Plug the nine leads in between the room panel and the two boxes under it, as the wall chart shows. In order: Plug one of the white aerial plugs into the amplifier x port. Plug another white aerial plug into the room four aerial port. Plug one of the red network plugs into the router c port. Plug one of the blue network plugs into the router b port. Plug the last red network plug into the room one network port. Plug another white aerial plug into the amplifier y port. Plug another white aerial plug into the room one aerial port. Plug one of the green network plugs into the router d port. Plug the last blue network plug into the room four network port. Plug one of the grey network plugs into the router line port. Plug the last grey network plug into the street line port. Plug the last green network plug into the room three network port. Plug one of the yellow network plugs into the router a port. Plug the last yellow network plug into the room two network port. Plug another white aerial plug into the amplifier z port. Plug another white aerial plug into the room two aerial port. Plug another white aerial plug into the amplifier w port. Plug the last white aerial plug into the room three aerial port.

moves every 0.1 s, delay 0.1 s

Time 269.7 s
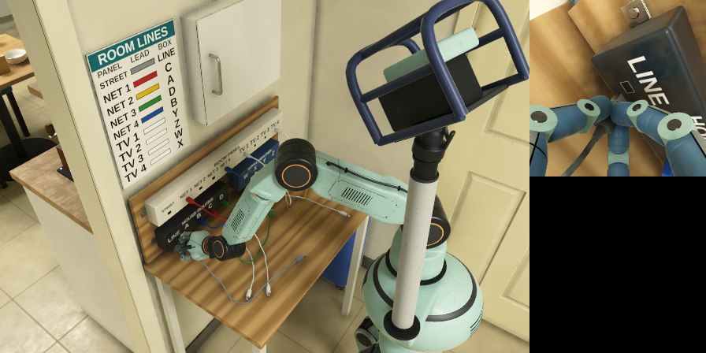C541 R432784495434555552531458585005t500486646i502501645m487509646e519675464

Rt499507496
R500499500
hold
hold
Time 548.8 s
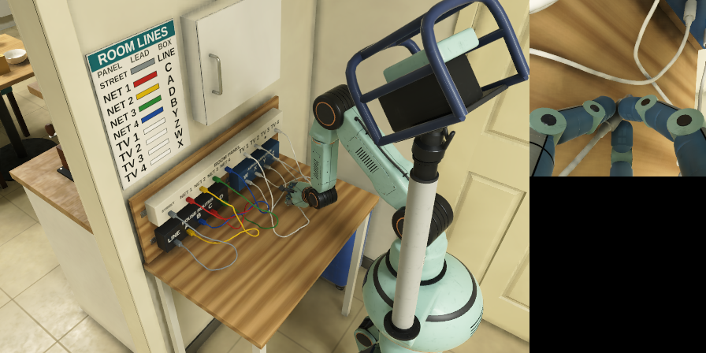C541 R524789561463562569565464567008t500489647i509504646m489511646e550663513

R495463487499491499500
R496458491500489499500
R498456495500489500500
R499455505500491500500
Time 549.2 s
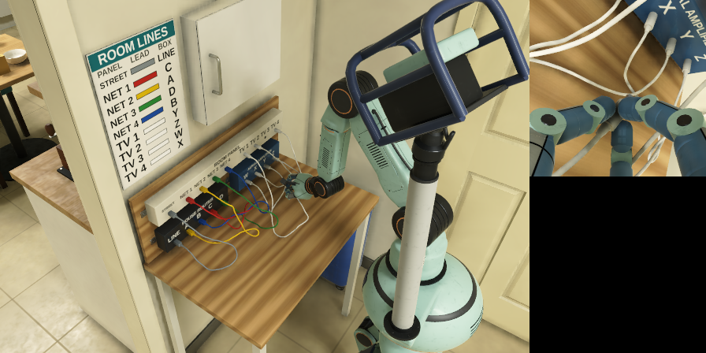C541 R522771554453563562553463577008t500489647i509504646m489511646e563643500

R499456515500492500500
R498462524500491500500
R497467533500491499500
R497476540500491499500
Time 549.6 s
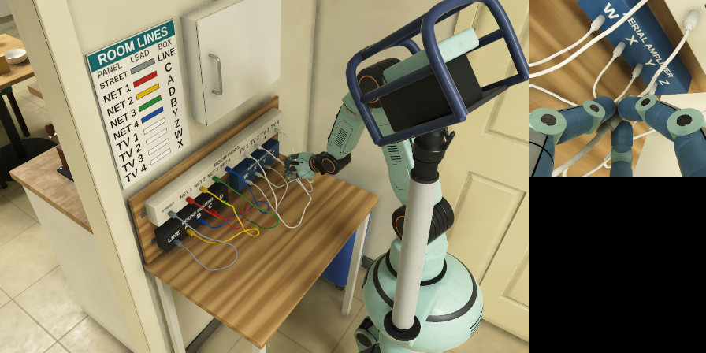C541 R521754560446563556543463582008t500489647i509504646m489511646e573635494

R497484545501491500500
R494492548501491500500
R489499544500491500500
R482506541501492499500
